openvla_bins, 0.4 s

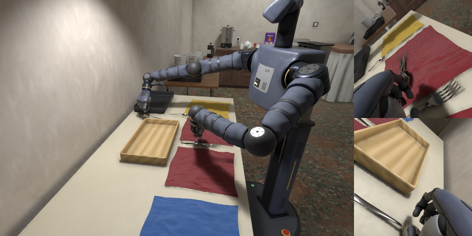R -197 -42 1364, 1 90 44, -22 43 -87, 8, tips 17 30 106, 18 64 108, 6 43 74, -10 40 66, -22 39 59. L 119 106 1068, 1 88 47, -18 46 -87, 8, tips 18 -30 106, 18 -63 108, 6 -43 74, -10 -40 66, -22 -39 60. Base. Camera 1409, -1 -90 -44

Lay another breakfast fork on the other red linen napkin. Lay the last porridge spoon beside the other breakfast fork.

131 129 127 128 128 128 22 128 128 128 128 128 128 128 128 128 128 128 128 128 128 128 128 127 129 128 128 128 21 128 128 128 128 128 128 128 128 128 128 128 128 128 128 128 128 128 128
